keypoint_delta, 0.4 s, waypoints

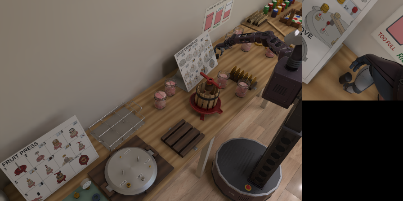R 552 1284 1704, 0 100 0, -71 0 71, 42, tips 13 12 105, 20 67 105, 6 66 105, -8 34 55, -18 33 49. Base. Camera 1331, 0 74 68, 100 0 0

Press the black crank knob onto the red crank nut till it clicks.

R500514500497501503504501497t500500500i500500500r500500500l500500500 B500500500
